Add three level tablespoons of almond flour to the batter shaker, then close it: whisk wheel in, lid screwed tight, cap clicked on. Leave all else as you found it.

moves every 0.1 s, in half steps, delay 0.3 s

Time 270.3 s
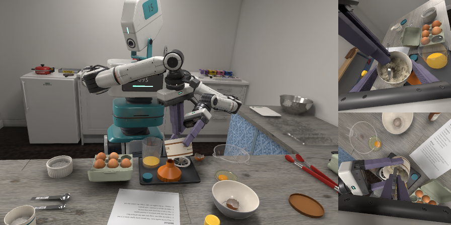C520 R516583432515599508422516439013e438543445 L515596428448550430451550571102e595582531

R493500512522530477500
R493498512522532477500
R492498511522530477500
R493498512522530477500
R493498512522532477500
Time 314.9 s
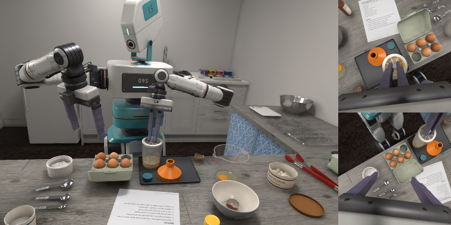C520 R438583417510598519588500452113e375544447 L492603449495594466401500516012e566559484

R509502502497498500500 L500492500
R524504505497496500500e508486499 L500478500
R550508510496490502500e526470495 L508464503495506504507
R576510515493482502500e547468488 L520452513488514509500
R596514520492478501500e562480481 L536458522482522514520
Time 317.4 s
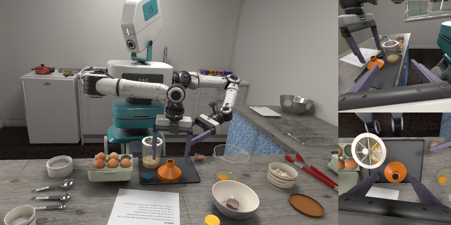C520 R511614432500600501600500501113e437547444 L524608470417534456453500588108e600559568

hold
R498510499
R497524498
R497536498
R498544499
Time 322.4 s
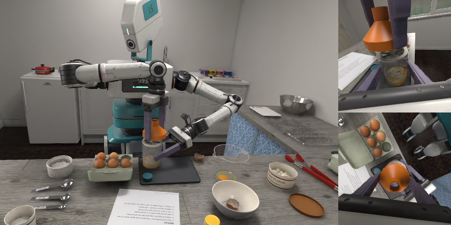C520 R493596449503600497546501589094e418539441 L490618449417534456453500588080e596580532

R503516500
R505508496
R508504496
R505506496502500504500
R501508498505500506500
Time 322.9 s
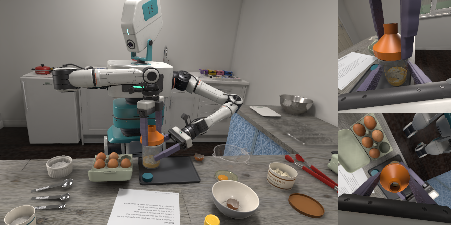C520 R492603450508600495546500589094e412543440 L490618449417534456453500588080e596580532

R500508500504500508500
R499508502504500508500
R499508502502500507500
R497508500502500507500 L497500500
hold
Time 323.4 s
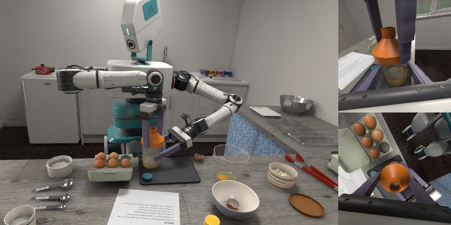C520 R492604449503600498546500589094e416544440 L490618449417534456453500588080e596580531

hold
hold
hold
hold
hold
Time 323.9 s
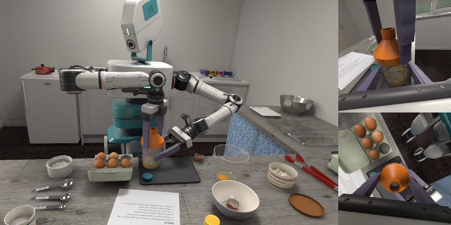C520 R492605449500600500546500589094e418544440 L490619449417535456453500588080e596580531

hold
hold
R500504500502544501500e500488503
R501504498502590501500
R503504500502606501500
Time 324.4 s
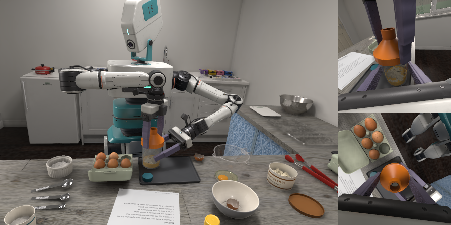C520 R492605449500600500546500589094e418544440 L490619449417535456453500588080e596580531

R503504500500606500500
R502504501500606500500
R503504500500608500500
R503504500501608498500
R503504500501606498500e498484503 L499500502498500499500
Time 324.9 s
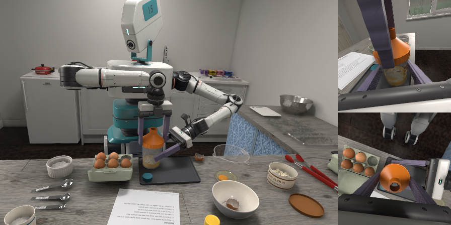C520 R492605449499600500596501526094e418541441 L490618448417534456453499588080e596580531

R503504500501606498500
R503504500501608498500
R503504500500608500500
R503504500498608499500
R503504500500608497500e498480506
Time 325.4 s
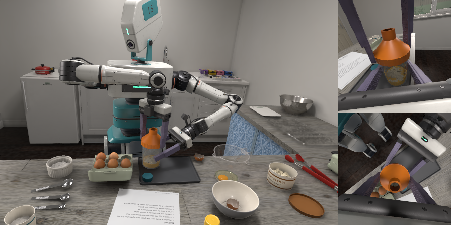C520 R492605449499600500574501433094e418537442 L490618448417534456453499588080e596580531

R504504498500606497500
R504504498498606499500
R504504498498608499500
R502504497500608497500
R502504497498608499500e500476510
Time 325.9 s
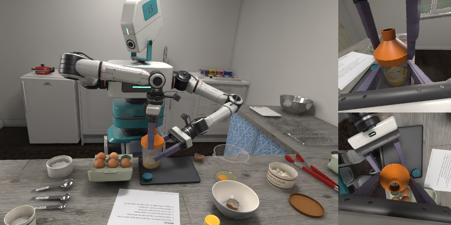C520 R492606449499600500483500401094e418532443 L490618448417535456453499588080e596580531

R502504497498608499500
R502504497498608499500
R502504497498608499500
R502504497500606500500
R502504497500606500500e508470516
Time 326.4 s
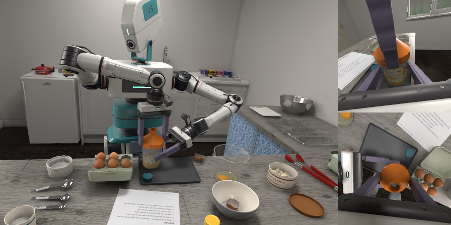C520 R492606450500600500407500462094e418526445 L490619448417535456453499588080e596580531

R502504497497608500500
R501504498499608502500
R500504497500600500500
R500504497500562500500
R500504497499522502500
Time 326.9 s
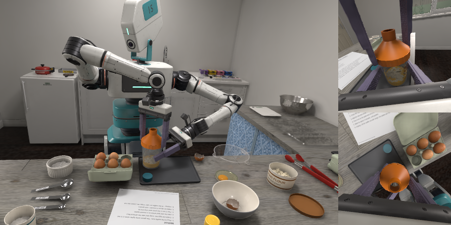C520 R492606450500600500419500558094e420519449 L490619448417534456453500588080e596580531

hold
R500504497500502500500
R500504497498502499518
hold
hold
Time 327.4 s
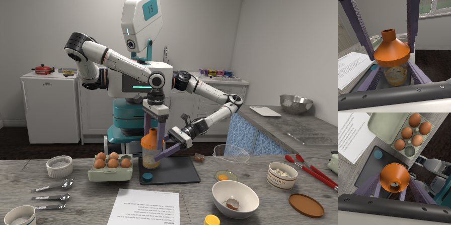C520 R492606450500600500445500584094e421515452 L490619448417534456453499588080e596580531

hold
hold
hold
R499500502500492500500
R500498500500456500500
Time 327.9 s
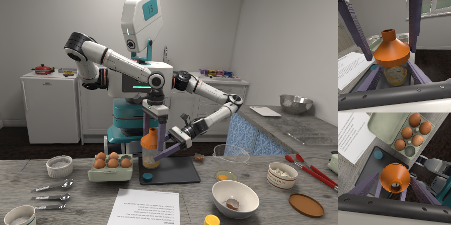C520 R492606449500600500446500584112e421515452 L490619449417534456453500588080e596580531

R500498500500416500500
R500498500500400500500
R500500500500396500500
R500500500500396500500
R500498500500396500500
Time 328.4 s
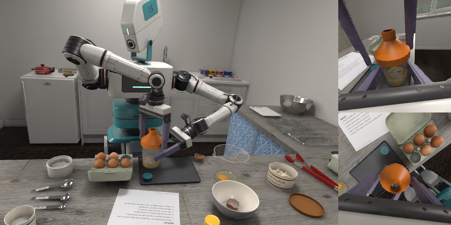C520 R492606449500600500416500554112e420518450 L490619449417534456453500588080e596580531

R500498500500396500500
R500500500500396500500
R500500500500398500500e498518493
R500500500500398500500
R500500500500396500500
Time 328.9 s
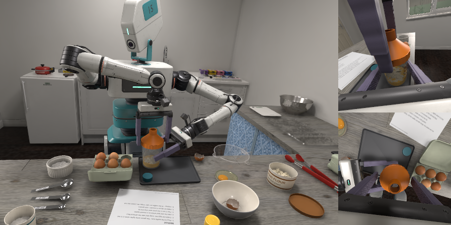C520 R492606449500600500409500458112e418526446 L490619449417534456453500588080e597580531

R500500500501396498500
R500502500500396500500
R500500500500396500500e499514494
R502500501500396500500
R500500500500396500500
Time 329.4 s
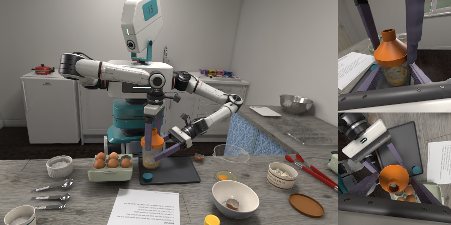C520 R492606449500600500485500401112e417532443 L490619449417535456453500588080e597580531

R500500500500396500500
R500500500500396500500
R500500500500396500500
R500500500500396500500e500510497
R500500500500396500500
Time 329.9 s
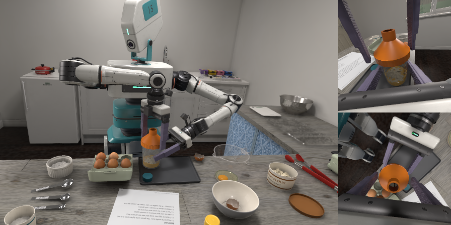C520 R492606449500600500575500434112e417537441 L490619449417534456453500588080e596580531

R500500500500396500500
R500502500500396500500
R500502500500396500500
R500500500500396500500
R500500500500404500465
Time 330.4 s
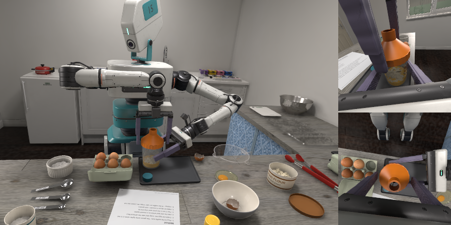C520 R492606449500600500596500527112e417541440 L490619449417534456453500588080e596580531

R500500500500442500500
R500500500499480502500
hold
R500500500500500500500
hold
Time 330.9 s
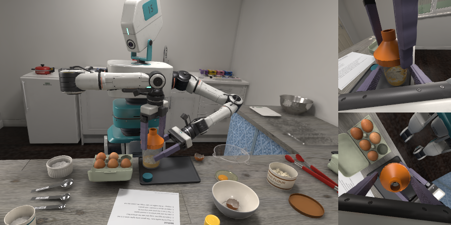C520 R492606449500600500551500586112e418544440 L490619449417534456453500588080e596580531

R500500500500508500500
R500502500500542500500e499490502
R500506500500578500500
R500506500500594500500
R500506500500598500500
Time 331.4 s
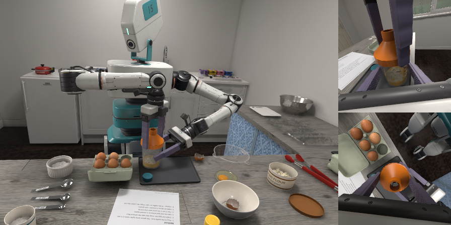C520 R492606449500600500556500583094e418544440 L490619449417534456453500588080e596580531

R502506501500598500500
R502506501500598500500
R502506501500598500500e499482504
R502506501500598500500
R503506502500598500500
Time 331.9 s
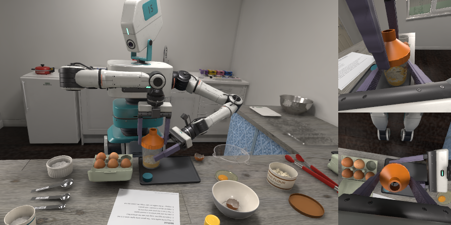C520 R492606449500600500600500508094e418541440 L490619449417534456453500588080e596580532

R503506502500598500500
R504506501498598499500
R504506501498596499500
R506506499501588498500
R506506499501576498500
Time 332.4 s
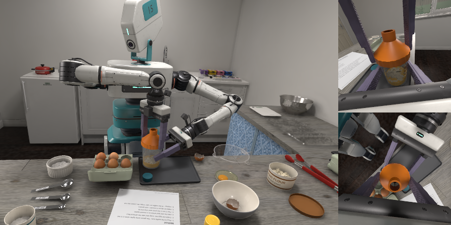C520 R492606449499600500566501425094e417537441 L490618449417534456453500588080e596580532

R506506499498566499500
R504506498498560499500e502486504
R505506496498554499500
R503506492498544499500
R502506491498528499500
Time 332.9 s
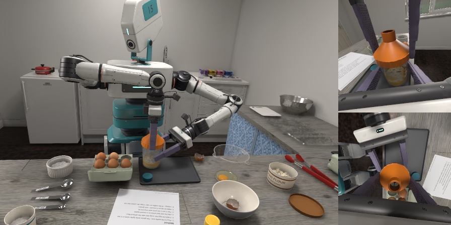C520 R492606450499600500502500400094e418534442 L490618449416534458455499589081e596580532

hold
hold
hold
hold
hold
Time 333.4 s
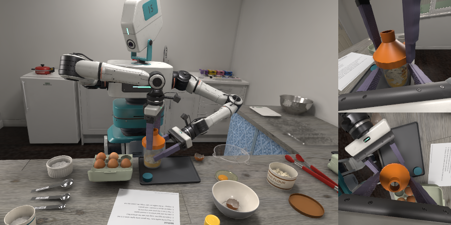C520 R492606450501600502478502402094e417533443 L490619449417534457454500589080e596580531

hold
hold
hold
hold
hold
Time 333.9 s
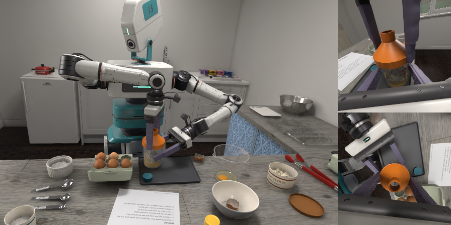C520 R492606450501600502478502402094e417533443 L490619449417534457454500589080e596580531

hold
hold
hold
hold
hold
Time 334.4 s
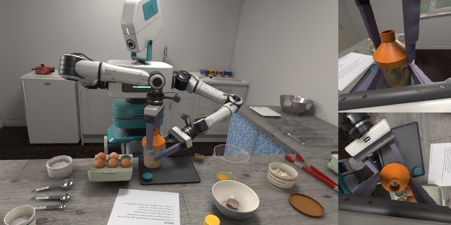C520 R492606450501600502478502402094e417533443 L490619449417534457454500589080e596580531

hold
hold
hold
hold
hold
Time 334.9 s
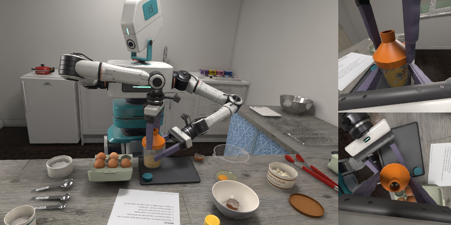C520 R492606450501600502478502402094e417533443 L490619449417534457454500589080e596580531

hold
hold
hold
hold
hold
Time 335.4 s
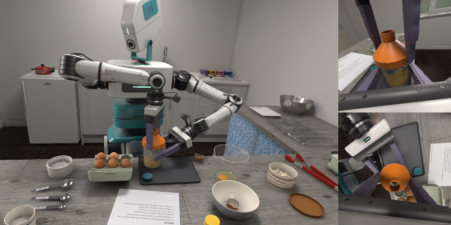C520 R492606450501600502478502402094e417533443 L490619449417534457454500589080e596580531

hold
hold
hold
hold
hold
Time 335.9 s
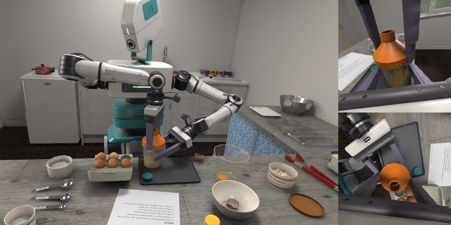C520 R492606450501600502478502402094e417533443 L490619449417534457454500589080e596580531

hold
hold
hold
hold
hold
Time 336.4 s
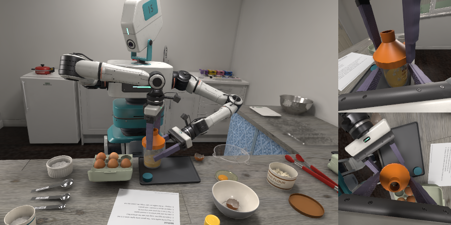C520 R492606450501600502478502402094e417533443 L490619448417534457454500589080e596580531

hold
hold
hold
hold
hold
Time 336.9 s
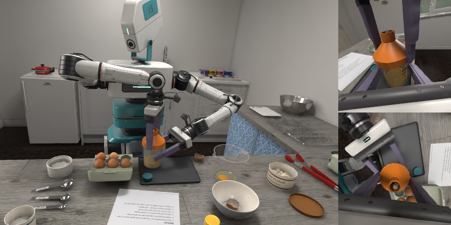C520 R492606450501600502478502402094e417532443 L489619448417534457454500589080e596580531

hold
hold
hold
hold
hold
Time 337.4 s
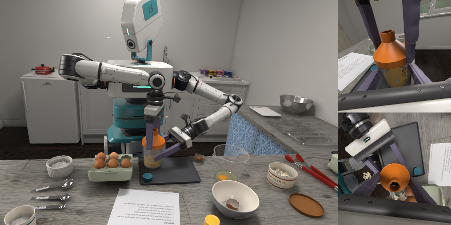C520 R492606450501600502478502402094e417532443 L489619448417534457454500589080e596580531

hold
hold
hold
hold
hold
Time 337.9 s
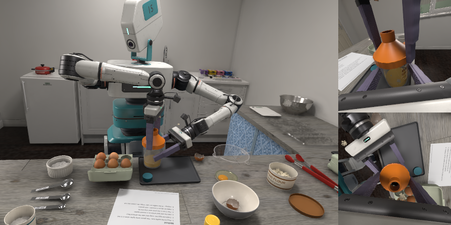C520 R492606450501600502478502402094e417532443 L489619448417534457454500589080e596580531

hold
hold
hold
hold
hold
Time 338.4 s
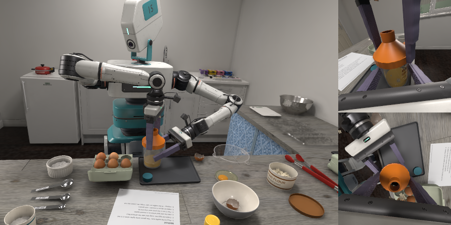C520 R492606450501600502478502402094e417532443 L489619448417534457454500589080e596580531

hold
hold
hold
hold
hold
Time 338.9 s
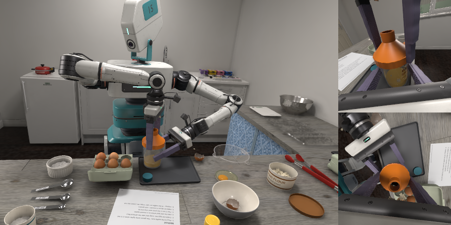C520 R492606450501600502478502402094e417532443 L489619448417534457454500589080e596580531

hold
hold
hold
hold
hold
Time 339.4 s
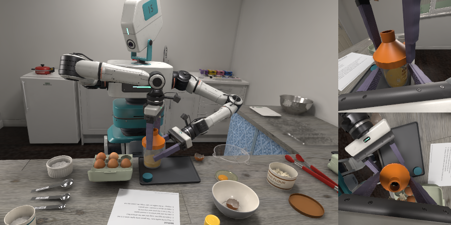C520 R492606450501600502478502402094e417532443 L489619448417534457454500589080e596580531

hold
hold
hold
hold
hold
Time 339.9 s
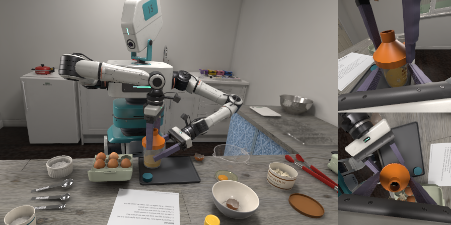C520 R492606450501600502478502402094e417532443 L489619448417534457454500589080e596580531

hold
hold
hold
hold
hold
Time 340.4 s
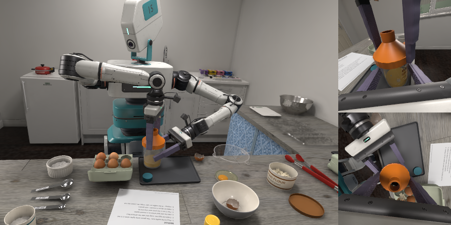C520 R492606450501600502478502402094e417532443 L489619448417534457454500589080e596580531

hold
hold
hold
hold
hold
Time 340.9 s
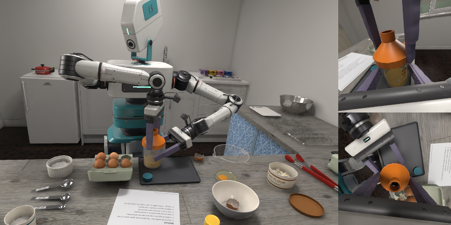C520 R492606450501600502478502402094e417532443 L489619448417534457454500589080e596580531

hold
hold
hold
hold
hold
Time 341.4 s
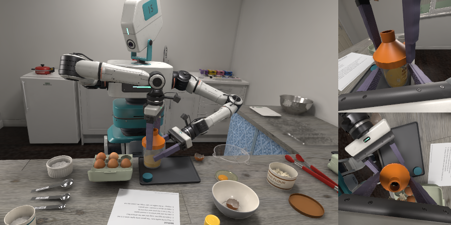C520 R492606450501600502478502402094e417532443 L489619448417534457454500589080e596580531

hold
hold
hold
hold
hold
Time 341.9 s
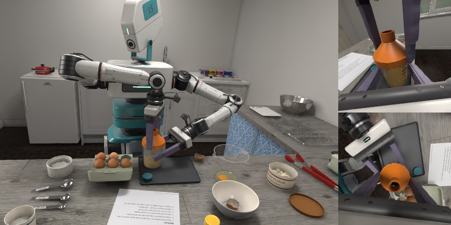C520 R492606450501600502478502402094e417532443 L489619448417534457454500589080e596580531

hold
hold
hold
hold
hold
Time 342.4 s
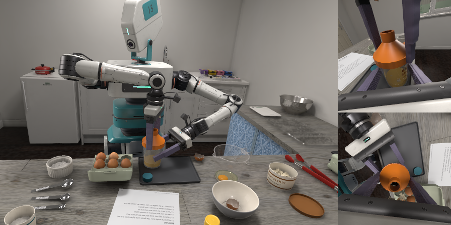C520 R492606450501600502478502402094e417532443 L489619448417534457454500589080e596580531

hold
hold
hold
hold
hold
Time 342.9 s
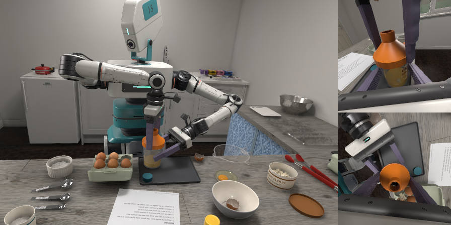C520 R492606450501600502478502402094e417532443 L489619448417534457454500589080e596580531

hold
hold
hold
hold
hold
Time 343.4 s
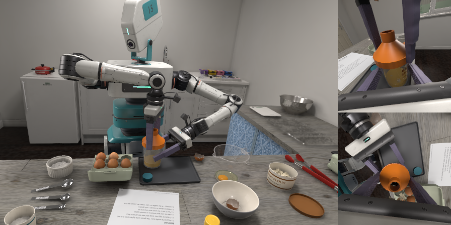C520 R492606450501600502478502402094e417532443 L489619448417534457454500589080e596580531

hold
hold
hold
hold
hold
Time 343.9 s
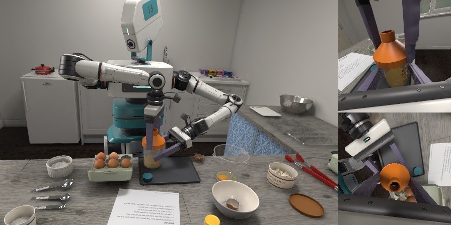C520 R492606450500600502478502402094e417532443 L489619448417534457454500589080e596580531

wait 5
R499506494
R501502496496502502500
R501500498496500502517
hold
hold
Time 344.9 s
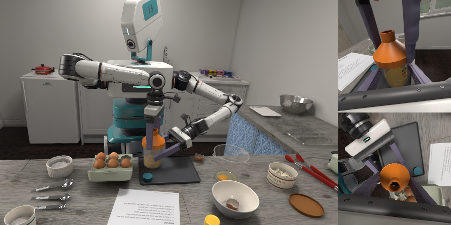C520 R492606450500600502478502402094e417532443 L489619448417534456454500589080e596580531

hold
hold
R500498500
hold
R500494500500492500500
